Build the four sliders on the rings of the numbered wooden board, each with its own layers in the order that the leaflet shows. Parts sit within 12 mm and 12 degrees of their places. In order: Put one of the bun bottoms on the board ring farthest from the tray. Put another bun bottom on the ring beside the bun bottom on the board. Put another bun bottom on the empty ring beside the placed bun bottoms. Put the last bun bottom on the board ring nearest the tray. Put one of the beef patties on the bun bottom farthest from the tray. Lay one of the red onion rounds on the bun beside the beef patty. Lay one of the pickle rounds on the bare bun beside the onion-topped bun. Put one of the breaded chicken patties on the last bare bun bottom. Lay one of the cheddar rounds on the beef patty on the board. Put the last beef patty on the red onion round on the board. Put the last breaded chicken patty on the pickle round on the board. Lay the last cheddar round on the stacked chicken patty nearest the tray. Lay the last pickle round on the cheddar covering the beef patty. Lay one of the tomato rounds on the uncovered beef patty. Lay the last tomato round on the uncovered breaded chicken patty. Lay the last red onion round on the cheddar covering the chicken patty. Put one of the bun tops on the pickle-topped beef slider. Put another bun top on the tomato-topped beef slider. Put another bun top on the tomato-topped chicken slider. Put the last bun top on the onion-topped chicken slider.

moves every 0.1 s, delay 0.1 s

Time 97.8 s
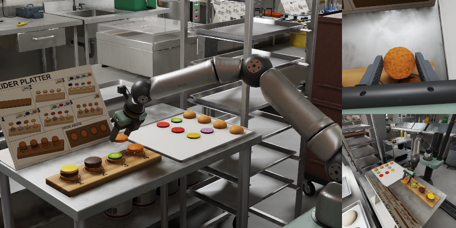C519 R453664665461583540572500570055e562593626

R496504460
R498511469
R499514482
R500512493
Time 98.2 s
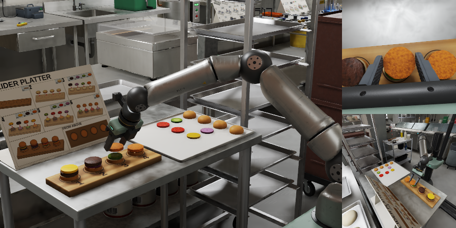C519 R451665647461583540572500570055e560589619

R500507499
hold
R500500501500499500500
hold
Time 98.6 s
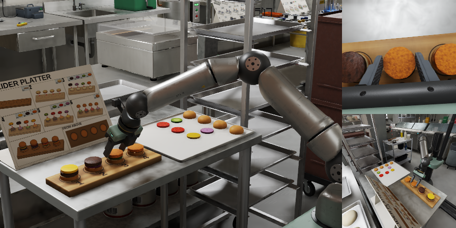C519 R451669646461583540572500570055e559590618

hold
R500500499500500500511
hold
R500500500
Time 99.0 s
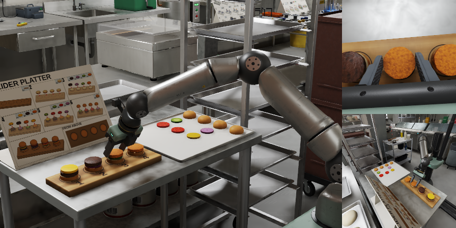C519 R451669646461583540571500570060e559590619

hold
R500498501
R501489501
R504480504
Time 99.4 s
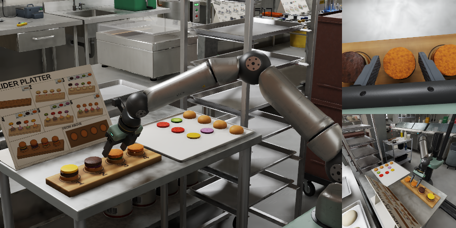C519 R451668646461583540571500570066e559590619

R514478513499500499500
R524481524
R533492532498500498500
R537501535497500497500
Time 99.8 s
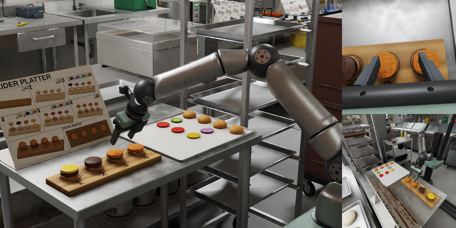C519 R458659653461584539571500570066e566585621

R538507537497501497500
R538507536497501497500
R538507537497500497500
R539507538496500497500
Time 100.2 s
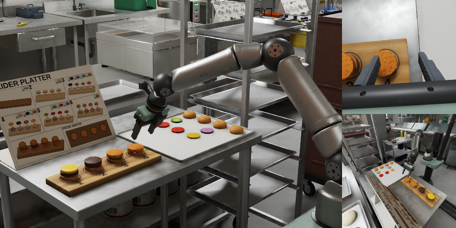C519 R475662669466587535572500570066e578582628

R539507537496500496500
R538507537496500496500
R537507537497500497500
R538507537497501497500
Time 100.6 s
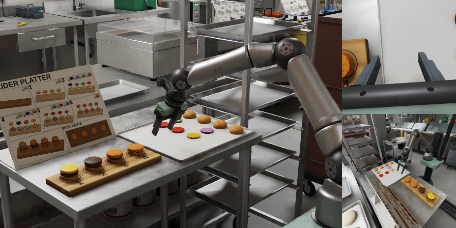C519 R492665686470591530571500570066e589584636

R539507537497501496500
R538506537497500497500
R535506534497500498500
R532507531498500498500
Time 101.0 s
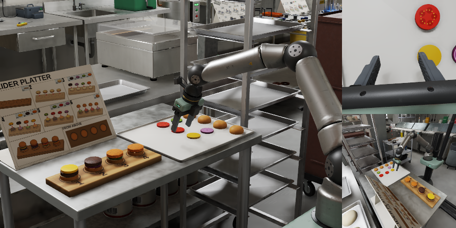C519 R509668702474593526572500570066e599587643

R525507523
R517507517500501499500
R508505509
hold
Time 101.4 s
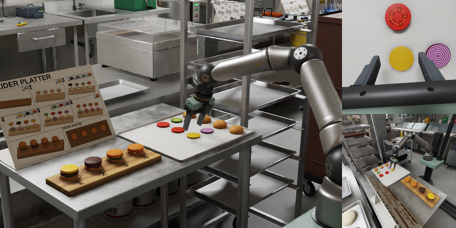C519 R519671711476594525572500569066e605591648

hold
hold
R500510499
R500520499
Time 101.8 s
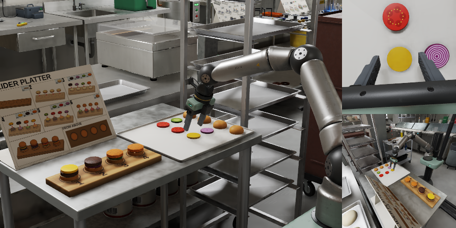C519 R519671712476594525572500569066e605591648

R500521500
R500514500
hold
R499502500
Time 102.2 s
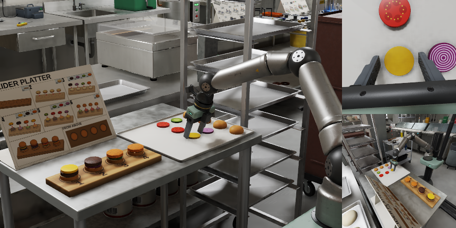C519 R519679711476594525572500569066e604593649

hold
hold
R500500499500499500484
hold
R500500500
